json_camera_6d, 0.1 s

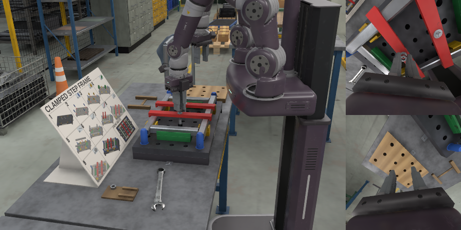R 135 -262 1728, 3 91 41, -76 29 -58, 42. L 26 -32 1381, 4 91 40, 84 -24 48, 16. Base. Camera 643, -3 -91 -40
{"right": {"position": [0.135, -0.262, 1.728], "rotation": [0.649, 0.292, -0.702, -0.760, 0.286, -0.584], "gripper": 0.042}, "left": {"position": [0.026, -0.032, 1.381], "rotation": [-0.535, -0.324, 0.780, 0.844, -0.245, 0.477], "gripper": 0.016}, "base": [0.000, 0.000, 0.000]}

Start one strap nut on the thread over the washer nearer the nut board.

{"right": {"position": [0.135, -0.262, 1.728], "rotation": [0.649, 0.293, -0.702, -0.760, 0.287, -0.583], "gripper": 0.042}, "left": {"position": [0.026, -0.028, 1.383], "rotation": [-0.535, -0.325, 0.780, 0.844, -0.244, 0.477], "gripper": 0.008}, "base": [0.000, 0.000, 0.000]}
